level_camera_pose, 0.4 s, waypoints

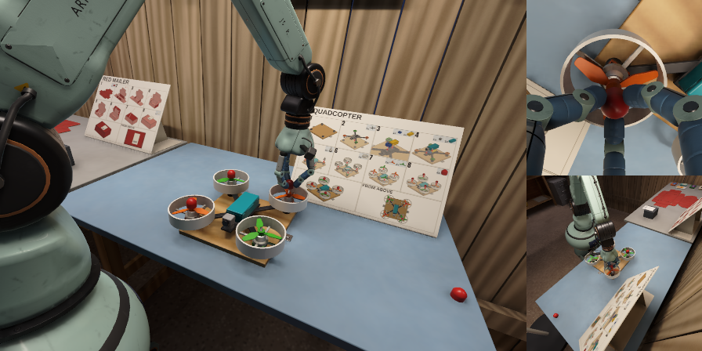R 91 297 569, 1 100 0, -96 1 26, 18, tips 0 -16 146, 15 8 146, -16 9 146. Base. Camera 406, 3 45 90, 100 -7 0
R523574392501600500404501526018t500500500i500500500m500500500 B500500500

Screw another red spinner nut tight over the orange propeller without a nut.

R523575392501600500404501527003t500513494i483490490m517490491
